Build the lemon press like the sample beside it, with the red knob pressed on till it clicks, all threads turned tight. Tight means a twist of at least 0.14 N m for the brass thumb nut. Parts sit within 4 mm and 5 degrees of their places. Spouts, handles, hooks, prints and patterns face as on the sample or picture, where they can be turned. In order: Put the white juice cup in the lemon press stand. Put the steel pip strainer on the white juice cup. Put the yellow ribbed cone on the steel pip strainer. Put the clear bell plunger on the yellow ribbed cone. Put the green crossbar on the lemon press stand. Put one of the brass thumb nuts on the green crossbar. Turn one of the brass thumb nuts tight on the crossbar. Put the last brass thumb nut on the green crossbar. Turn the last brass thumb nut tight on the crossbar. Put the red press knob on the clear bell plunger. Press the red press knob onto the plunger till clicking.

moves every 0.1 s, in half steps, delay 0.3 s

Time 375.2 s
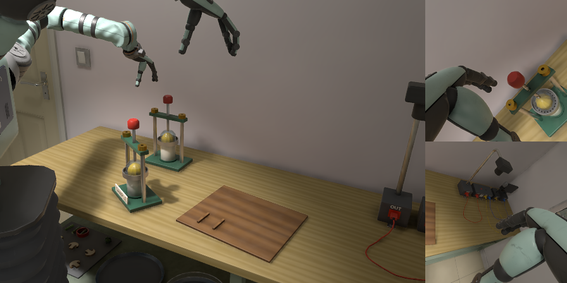C523 R498534446500600500598500518081t513490603i518589604m503590605e440503376 L442591599500600500450500413081t513510603i520411604m505410605e356535581

hold
hold
hold
hold
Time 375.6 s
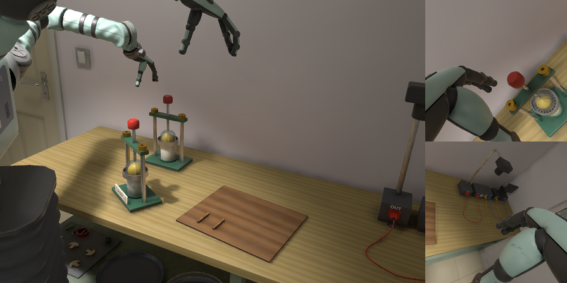C523 R498534446500600500598500518081t513490603i518589604m503590605e440503376 L442591599500600500450500413081t513510603i520411604m505410605e356535581

done
